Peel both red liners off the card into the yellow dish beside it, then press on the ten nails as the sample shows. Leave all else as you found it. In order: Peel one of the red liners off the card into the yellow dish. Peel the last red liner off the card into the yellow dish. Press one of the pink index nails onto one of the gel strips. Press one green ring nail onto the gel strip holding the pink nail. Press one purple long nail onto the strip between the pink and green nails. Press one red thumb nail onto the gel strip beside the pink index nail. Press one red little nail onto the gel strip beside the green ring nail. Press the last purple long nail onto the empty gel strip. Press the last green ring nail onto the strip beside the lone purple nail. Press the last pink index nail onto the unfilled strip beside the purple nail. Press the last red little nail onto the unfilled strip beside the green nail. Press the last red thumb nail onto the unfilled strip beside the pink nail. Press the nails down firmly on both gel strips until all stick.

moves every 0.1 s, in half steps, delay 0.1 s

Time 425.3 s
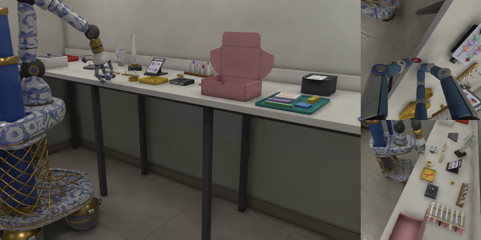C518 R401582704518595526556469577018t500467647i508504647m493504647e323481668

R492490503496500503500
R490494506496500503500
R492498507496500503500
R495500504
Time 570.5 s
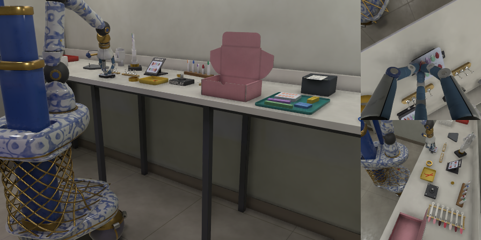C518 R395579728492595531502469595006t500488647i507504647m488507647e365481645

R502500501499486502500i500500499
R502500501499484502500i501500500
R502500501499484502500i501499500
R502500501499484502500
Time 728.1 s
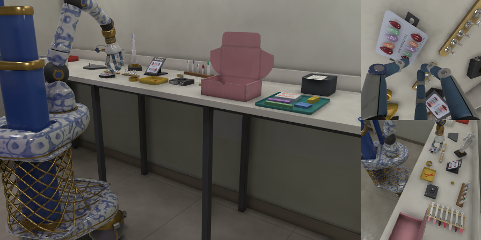C518 R407576742512598517560480577019t500464647i507504647m493504647e381486657

R486500511
R488506510
R494510503
R497510501
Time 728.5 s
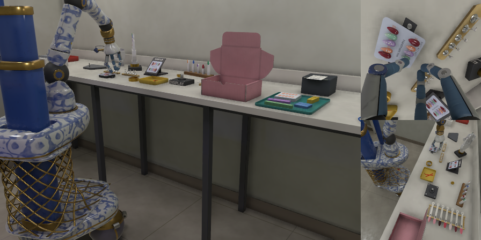C518 R405578743512598517560480577019t500464646i507504647m493504647e382487658

hold
R499506502t500500501
Rt500500501
Rt500500501
R501506503
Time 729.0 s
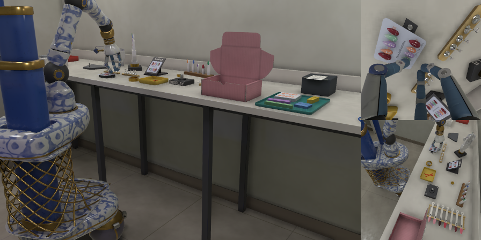C518 R404578743511598516560480577018t500466646i507504647m493504647e382487659

hold
Rt500499501
Rt500498501
hold
Rt500497501
hold
hold
R501508503t500497500
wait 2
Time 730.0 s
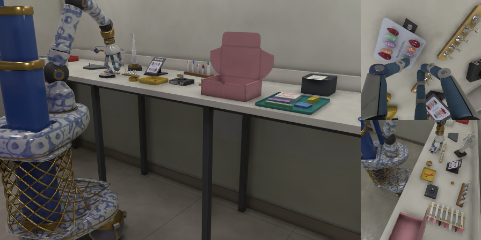C518 R404578743511598516560481577019t500465646i507504647m493504647e382487659

Rt500498501
Rt500499502
Rt500500502
Rt500500503
R501508503t500500502
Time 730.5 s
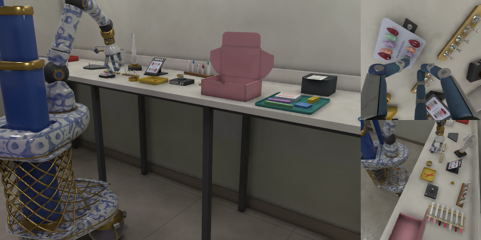C518 R404578743511598516560481577018t500465646i507504647m493504647e382487659

hold
Rt500499500
Rt500498499
R501504503t500497499
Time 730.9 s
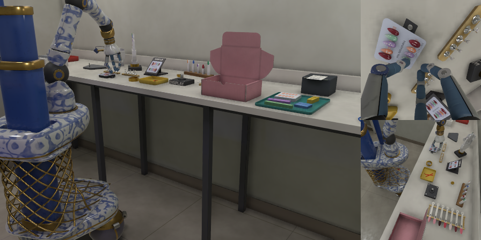C518 R404578743511598516560481578018t500465647i507504647m493504647e382487659

R501498503t500497499
R499492502
R499490502t500499500
Rt500501501
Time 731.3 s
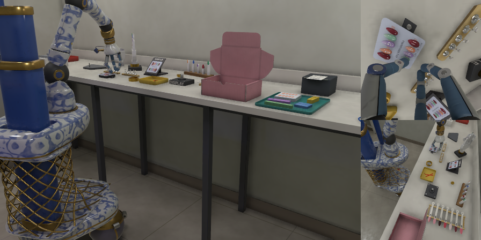C518 R404577744511598516560480577020t500463646i507504647m493504647e382487659

hold
hold
Rt500501500
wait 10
R493498505
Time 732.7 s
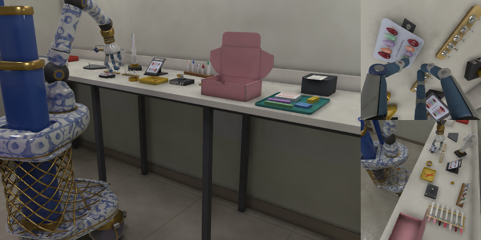C518 R404577744512598517560480577019t500464647i507504647m493504647e381487658

R483500511
R486506511
R493510505
R497508501
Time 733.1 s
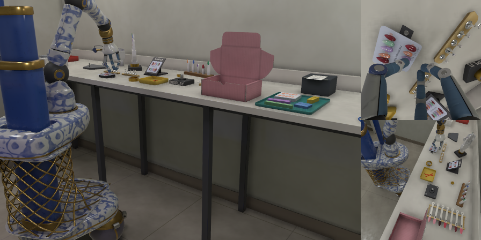C518 R402578746512598516560480577019t500464646i507504647m493504647e382487660

R499506502
hold
R502506501
Rt500499501
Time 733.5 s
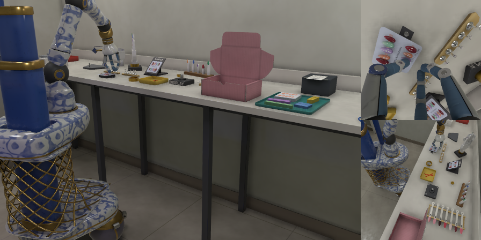C518 R402578745511598516560480577018t500466646i507504647m493504647e382488660

R502506501
Rt500498502
Rt500497502
hold
Rt500496501
Rt500495501
Rt500495500
hold
R500508500
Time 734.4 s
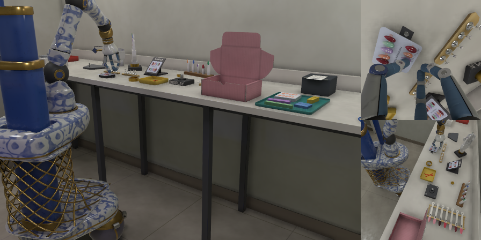C518 R402578746511598516560481577019t500465646i507504647m493504647e382488660

R500506500
R500500500t500496502
R500496500
R500492500t500497503
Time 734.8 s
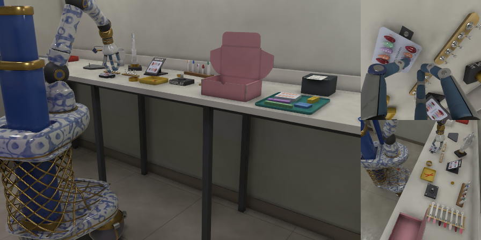C518 R402577746511598516560480577020t500463647i507504647m493504647e382487660

R502492501t500500502
Rt500502500
R500498500t500502499
hold
Rt500501499
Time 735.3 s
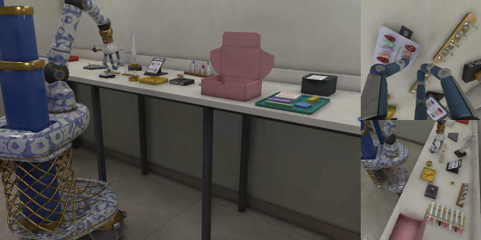C518 R402576746512598517560480577019t500464647i507504647m493504647e381487660

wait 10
R493500505
R486500511
R486506511
R493510505
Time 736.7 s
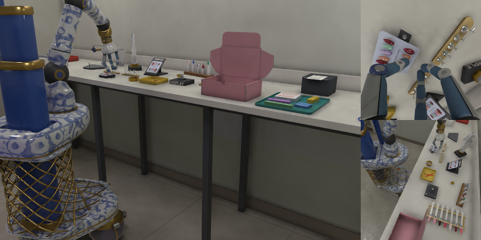C518 R400577747512598517560480577019t500464647i507504647m493504647e381488661

R499510502
R500506500
Rt500499500
R502506501
R502508501
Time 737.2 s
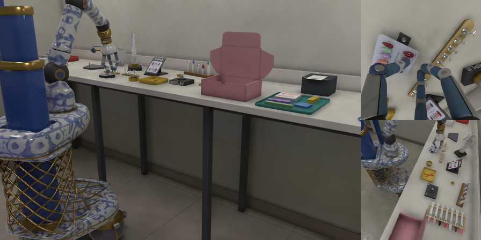C518 R399578747511598516560480577019t500465646i507504647m493504647e382488662

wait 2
Rt500498501
hold
Rt500498502
hold
Rt500497502
Rt500497502
Rt500496502
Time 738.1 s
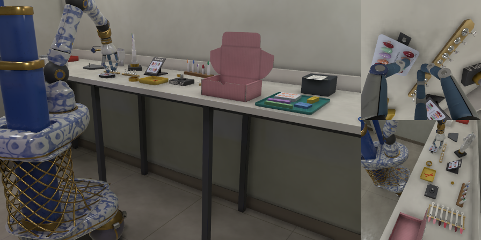C518 R399578747511598516560481577018t500466647i507504647m493504647e382488662

Rt500496501
R502502501t500495501
R502498501t500495500
R500494500t500495499
R500492500
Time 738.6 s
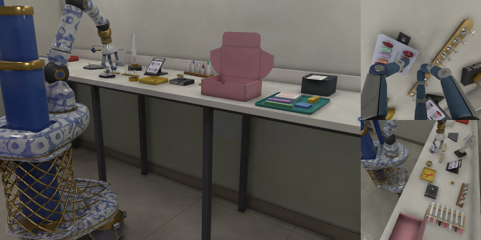C518 R399577748511598516560480577021t500461647i507504647m493504647e381488661

Rt500501499
Rt500503500
hold
Rt500502501
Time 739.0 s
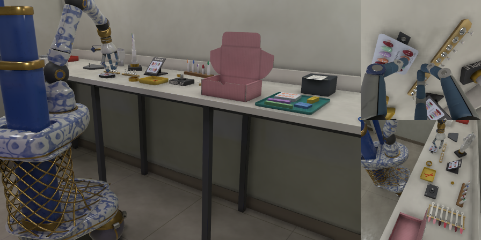C518 R399576748512598517560480577020t500463647i507504647m493504647e381488661

hold
Rt500501500
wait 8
R492500507
R485500512
R485504512
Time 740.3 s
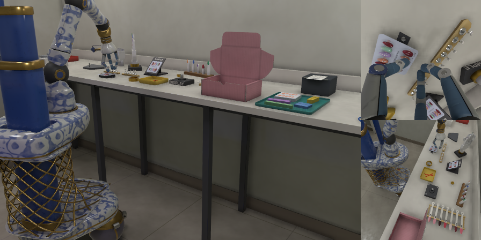C518 R398577748512598516560480577019t500464646i507504647m493504647e381488662

R490508506
R496508503
R499506502
hold
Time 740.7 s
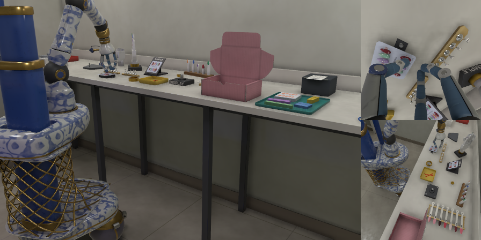C518 R396578750512598516560480577019t500465646i507504647m493504647e381488663

R502506501t500499501
hold
Rt500499502
Rt500498502
hold
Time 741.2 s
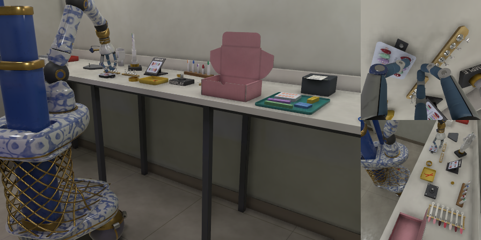C518 R396578750511598516560481577018t500466647i507504647m493504647e382488663

R501508503t500497501
Rt500496501
Rt500495500
Rt500495500
Rt500495500
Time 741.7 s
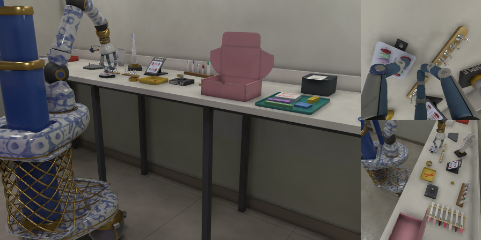C518 R397578750511598516560481577019t500465646i507504647m493504647e382489664

R500506500
hold
R500500500t500497502
R500496500t500497503
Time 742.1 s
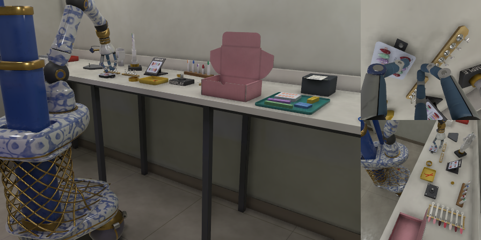C518 R397578750511598516560481577019t500465645i507504647m493504647e382489663

R500494500t500498503
R500492500t500500502
Rt500502501
Rt500502499
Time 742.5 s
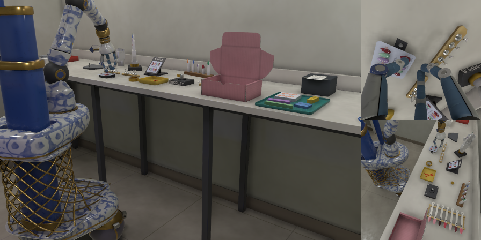C518 R397576750512598516560480577020t500463648i507504647m493504647e381488663

hold
Rt500500498
hold
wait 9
R504500505
